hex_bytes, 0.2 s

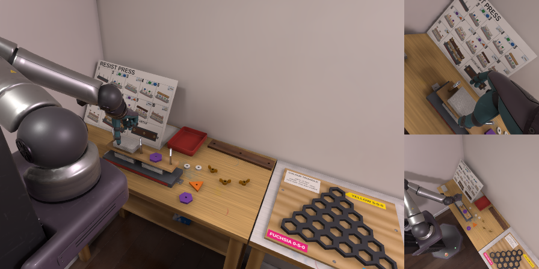R -247 569 813, 0 100 1, 11 -1 99, 81, tips 15 -1 125, 24 95 126, 6 95 125, -10 41 61, -22 40 55. Base. Camera 700, 5 56 83, 100 -8 0

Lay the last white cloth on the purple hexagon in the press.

9F985B8468048017E628980080080080080080080080080080380E824802807819800800800
